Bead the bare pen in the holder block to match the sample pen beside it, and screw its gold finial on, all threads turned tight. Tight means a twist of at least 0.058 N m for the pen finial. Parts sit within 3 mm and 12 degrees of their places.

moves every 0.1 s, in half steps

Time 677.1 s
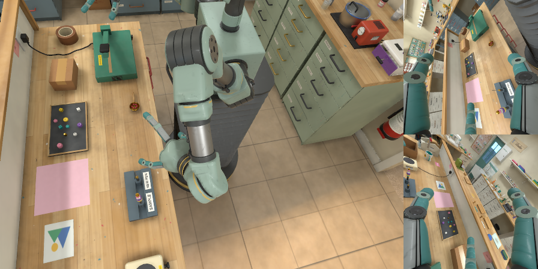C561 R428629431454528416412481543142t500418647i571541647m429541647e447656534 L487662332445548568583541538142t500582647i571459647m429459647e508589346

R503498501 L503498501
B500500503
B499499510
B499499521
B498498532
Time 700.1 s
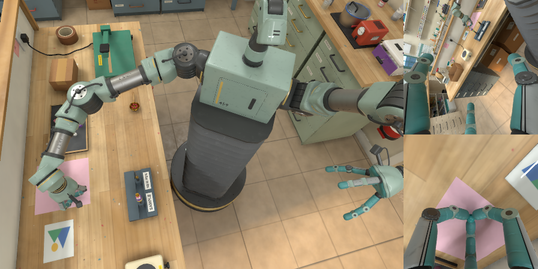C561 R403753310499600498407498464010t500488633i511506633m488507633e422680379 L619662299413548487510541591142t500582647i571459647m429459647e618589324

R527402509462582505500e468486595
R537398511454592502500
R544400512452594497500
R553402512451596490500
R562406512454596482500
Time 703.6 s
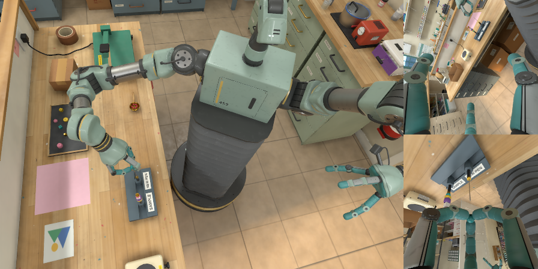C561 R464710326550584481574469559010t500488633i511506633m488507633e418685399 L619662299413548487510541591142t500582647i571459647m429459647e619589323

R501492502487514469500
R501494502490510474500
R503496501490508478500
R503498501490508480500
R503500501491508482500
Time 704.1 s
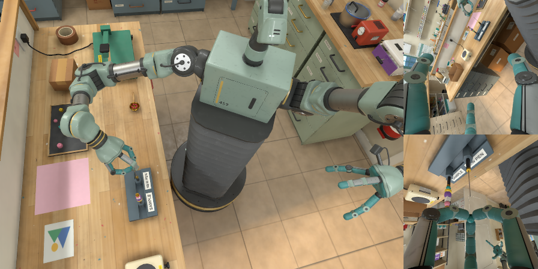C561 R465709325561574472573461557010t500488633i511506633m488507633e418690407 L619662299413548487510541591142t500582647i571459647m429459647e618589323

R503502501491508482500
R504502503490508478500
R504504503487510473500
R502506504483514466500e518548547
R502510504477518458500
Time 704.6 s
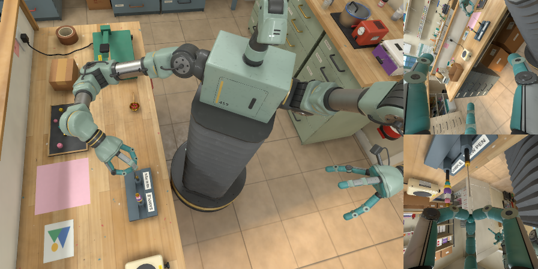C561 R465709325570562464570455556010t500488633i511506633m488507633e420694414 L619662299413548487510541591142t500582647i571459647m429459647e618589323

R502514504471522450500
R502518504463524442500
R500520504460526440500
R500524504464524449500
R498526505473520462500
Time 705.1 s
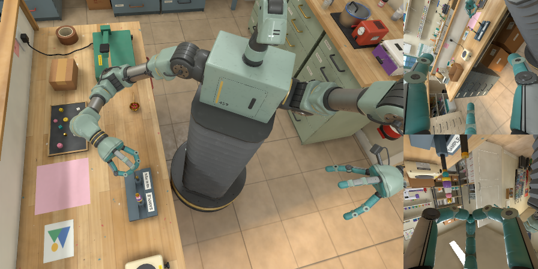C561 R466712325578521441559444558010t500488633i511506633m488507633e431713426 L619662299413548487510541591142t500582647i571459647m429459647e618589323

R500520504
hold
R501504502496502495500
hold
hold
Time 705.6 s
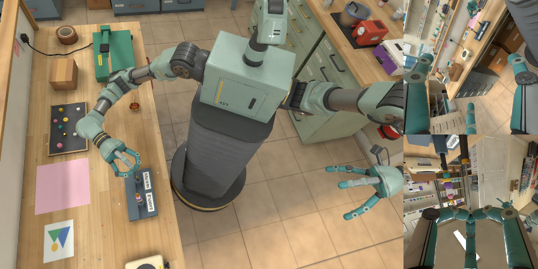C561 R465714325577513438557443559010t500488633i511506633m488507633e437721429 L619662299413548487510541591142t500582647i571459647m429459647e618589323

R504496503500500500500
hold
hold
R501498502
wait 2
R501500502
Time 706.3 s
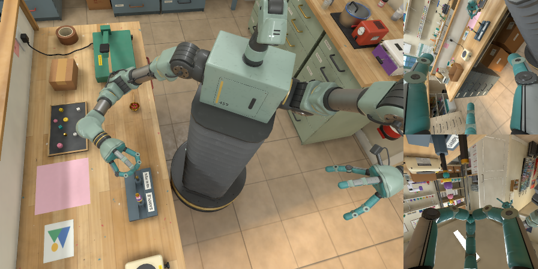C561 R465714325577513438557443559010t500488633i511506633m488507633e437721429 L619662299413548487510541591142t500582647i571459647m429459647e618589323

R501502502
R503504501
R503506501
R504508503
R501508502
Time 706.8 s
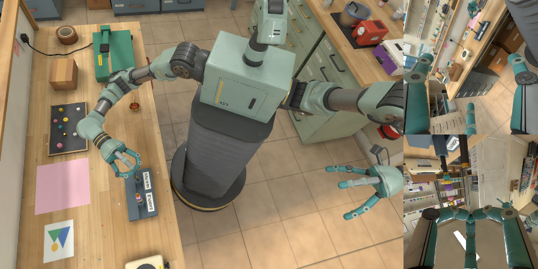C561 R465716325577513438557443559010t500488633i511506633m488507633e438721429 L619662299413548487510541591142t500582647i571459647m429459647e618589323

R502508504
R501508502e506508495
R501508502
R501508502
R501508502
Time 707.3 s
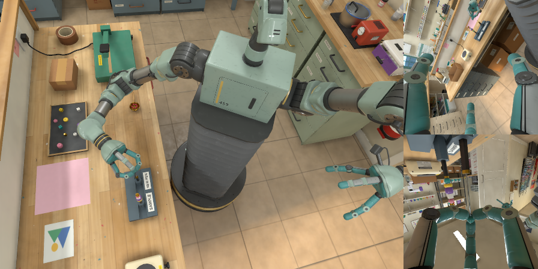C561 R465718325577513438557443559010t500488633i511506633m488507633e439722429 L619662299413548487510541591142t500582647i571459647m429459647e618589323

R501508502
R501508502
hold
R504502503
hold
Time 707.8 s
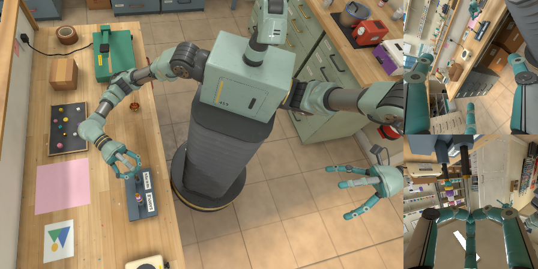C561 R465719325577513438557443559010t500488633i511506633m488507633e439723429 L619662299413548487510541591142t500582647i571459647m429459647e618589323

hold
R501498502
hold
Rt500502499i497498498m504498498
Rt500501499i499499499m501499499
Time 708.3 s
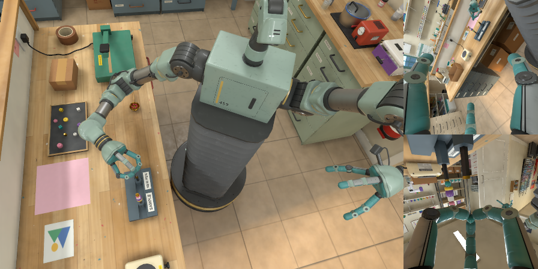C561 R465719325577513438557443559010t500487633i511506633m488507633e439723429 L619662299413548487510541591142t500582647i571459647m429459647e618589323

Rt500499500i501500500m499500500
Rt500498500i502501500m498501500
Rt500497500i503502500m497502500
Rt500496500i504502500m496502500
Rt500494500i505504500m496503500
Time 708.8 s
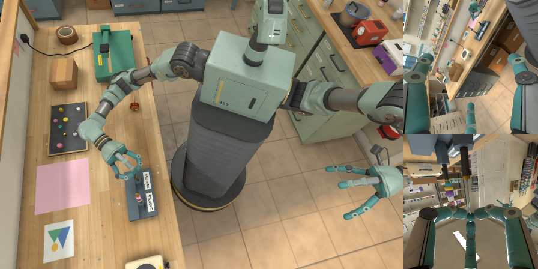C561 R465719325577513438557443559018t500483633i515508633m484509633e439723429 L619662299413548487510541591142t500582647i571459647m429459647e618589323

Ri504503500
hold
hold
hold
hold
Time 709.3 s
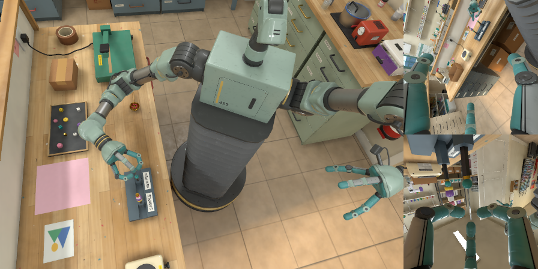C561 R465719325577513438557443559025t500479633i518510633m482511633e439723429 L619662299413548487510541591142t500582647i571459647m429459647e618589323

hold
R490482511503500505500
R479466521508500512500
R476452523523500529500
R479448521537500544500
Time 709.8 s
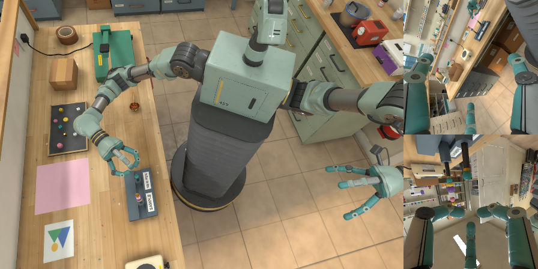C561 R463716327576519438560443557025t500479633i518511633m482511633e436718430 L619662299413548487510541591142t500582647i571459647m429459647e618589323

R488450512548498559500e403348483
R495454507551500564500
R498460505551500564500e425354445
R498464505547502560500e448396430
R498468505545502556500e468438407
